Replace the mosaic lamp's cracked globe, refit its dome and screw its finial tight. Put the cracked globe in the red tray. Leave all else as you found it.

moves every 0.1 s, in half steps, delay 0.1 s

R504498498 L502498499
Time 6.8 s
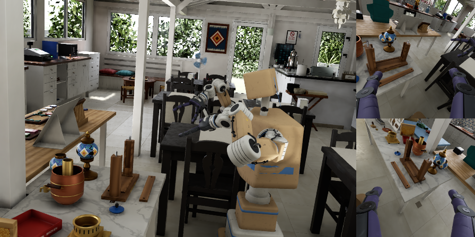C513 R518612758438555444424476560126t500426646i500574647e592610817 L524602648443540572563465570126t500575646i500426647e567594549

R504494498 L504494498
R502482499e500486500 L504482498e493494503
R502468499e502470499 L504468498e490486507
R504456498e497460499 L504456498e489476509
R504456498e492464497 L504456498e489472509
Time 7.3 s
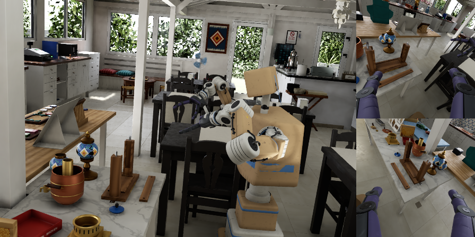C513 R518608759438555444424476561126t500426646i500574647e592607817 L525598648443540572563465570126t500575646i500426647e566593550

R504454498e494460496 L502454499e492468508
R502456499e497462497 L502458499e495468504
R502460499e497464499 L502462499e495470504
R501464497e499466498 L502464499e496472502
R503462497e499464498 L502462499e497468503
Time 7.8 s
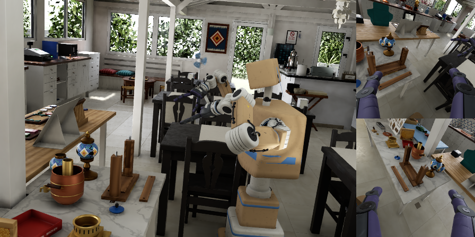C513 R518597759438555444424476560126t500426646i500574647e591596817 L524587648443540572563465570126t500575646i500426647e564584552

R504456498e499460498 L504458498e497466503
R504458498e500462500 L504460498e494468502
R502458499e499460498 L504456498e495466504
R502454499e497458499 L501454497e495464504
R502456499e497460499 L501456497e495466504
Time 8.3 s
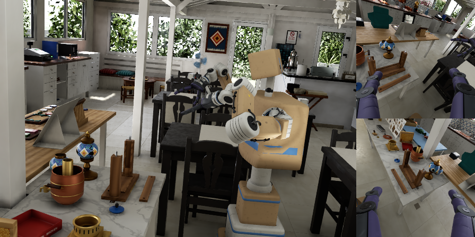C513 R518586758438555444424476560126t500426646i500574647e592585816 L525576648443540572563465570126t500575646i500426647e564574552

R504458498e497462499 L502458499e497466503
R504466498e499468498 L504466498e497472503
R504470498e505468502 L504472498e496476502
R501478497e507474501 L502480499e496484502
Le496496502
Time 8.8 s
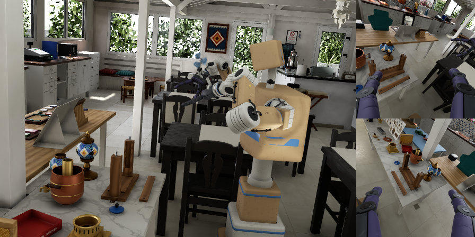C513 R518578758438555444424476560126t500426646i500574647e592575817 L524568648443540572563465570126t500575646i500426647e563566553

hold
hold
L504494498
hold
E502504
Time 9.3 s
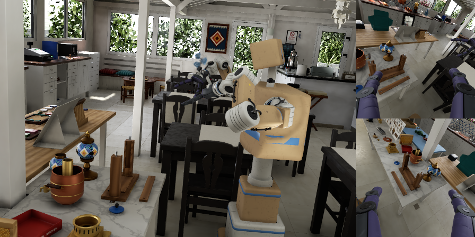C513 R517577758438556444424476560126t500426646i500574647e593574817 L524567648443540571562465570126t500575646i500426647e563565553

E511524
E525555
E540587
E549608
E550611
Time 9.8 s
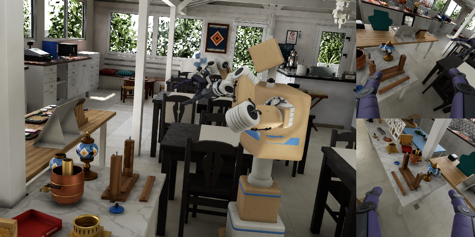C513 R517577758438556444424476560126t500426646i500574647e593574817 L524567648443540572562465570126t500575646i500426647e563565553

E543595
E528562
hold
hold
hold
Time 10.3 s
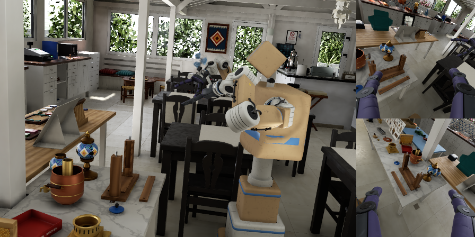C513 R517577758438556444424476560126t500426646i500574647e593574817 L524567648443540572562465570126t500575646i500426647e563565553

hold
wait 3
R502500498
R500504496502498500500e500496500
R497510492504498498500e490496497
R494516487506496495500e481496494
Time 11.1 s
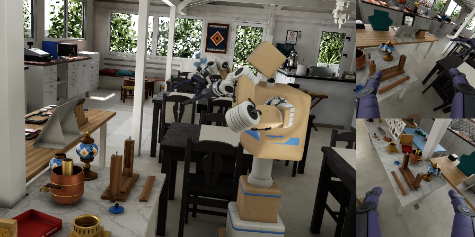C513 R517577758439556444424476560126t500426646i500574647e593574817 L524567648443540572562465570126t500575646i500426647e563565553

R490526483507494493500e479496492
R488532481509494493500e477492493
R486538481511494493500e473488493
R486544481515492490500e466488488
R486550481519490490500e464484486
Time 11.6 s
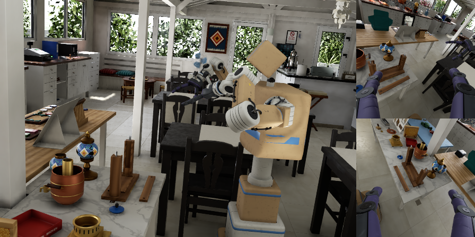C513 R514586754445563446419476554126t500426646i500574647e588572815 L524567648443540571562465570126t500575646i500426647e563565553

R486554485523492489500e466476486
R487556491527492489500
R490556503529492491500
R491558513531494490500
R493554525533496490500e484444484
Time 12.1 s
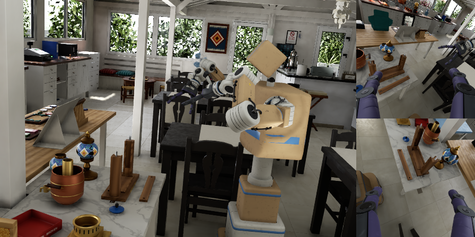C513 R510601752456579457413474542126t500426646i500574647e578568810 L524567648443540571562465570126t500575646i500426647e563565553

R494548537535498490500e488434485
R498540551535500492500e488452485
R500536556536500494500e488458483
R501528562536502494500e488464483
R501518564532502494500e490464483
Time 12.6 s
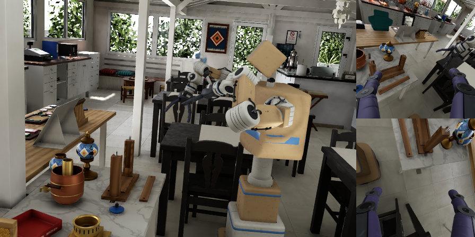C513 R508615764464592483410470531126t500426646i500574647e575556807 L524567648443540571562465570126t500575646i500426647e563565553

R503510564530504495500e492468485
R505504560526504495500e497470488
R506500550520504498500e499476490
R504498538516502498500e497484492
R505498524512502499500e495490493
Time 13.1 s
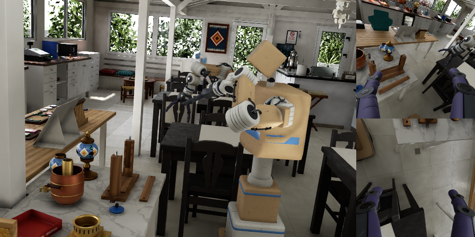C513 R508618780468594505409467526126t500426646i500574647e575548804 L524567648443540572562465570126t500575646i500426647e563565553

hold
R504496502
hold
hold
R502498498
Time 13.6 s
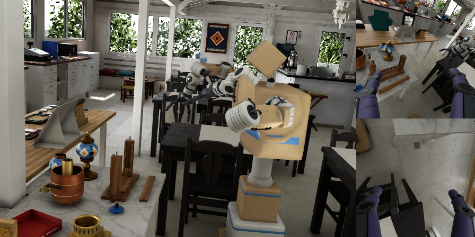C513 R508618784468594512409466525126t500426646i500574647e575546804 L524567648443540572562465570126t500575646i500426647e563565553

hold
hold
R504496498
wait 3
B502500502
B506499506
B511498511
